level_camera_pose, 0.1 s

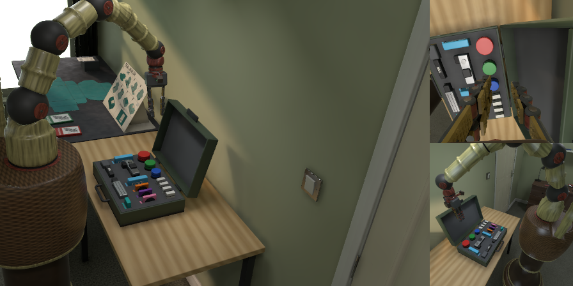R -174 875 1838, 8 99 -14, 93 -3 37, 32. Base. Camera 1209, 5 48 87, 99 -10 0
R457719710508599486593497537032 B500500500

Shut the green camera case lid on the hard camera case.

R467708709512597481591497541032
